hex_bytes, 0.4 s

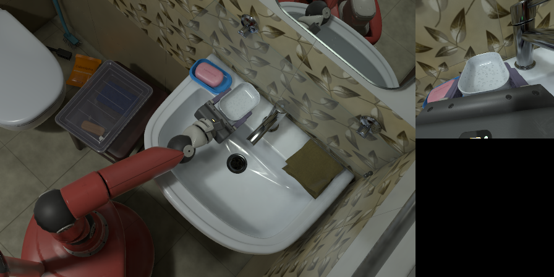R 201 1148 498, 72 14 68, 67 13 -73, 78. Camera 2046, 9 94 32, 99 -10 0

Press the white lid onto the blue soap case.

9736D16CE57C741C7D5A0
